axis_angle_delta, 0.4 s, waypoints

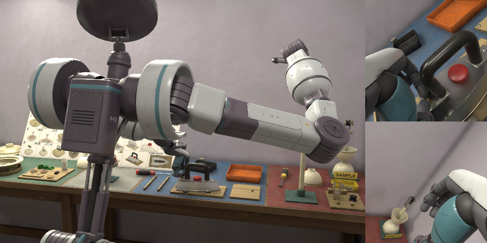R 763 -560 486, 34 -17 -93, 83 -41 38, 46, tips 22 25 153, 34 91 155, 9 91 154. L 626 -4 63, -1 0 -100, -99 12 1, 0, tips 24 -44 133, 28 -68 134, 9 -54 89. Base. Camera -988 -625 677, 92 35 -20, 35 -93 0

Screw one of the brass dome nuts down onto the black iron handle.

right position: 0.0 -0.1 -0.1; rotation: 0.80 0.54 0.27 0.1; gripper: 4.6; thumb: 0.0 0.0 0.0; index: 0.0 0.0 -0.1; middle: 0.0 0.0 0.0
left position: -0.5 -0.2 -0.1; rotation: 0.01 0.00 1.00 48.4; thumb: 0.0 -0.4 0.0; index: -0.1 0.0 0.1; middle: 0.0 0.0 0.4
base: 0.0 0.0 0.0
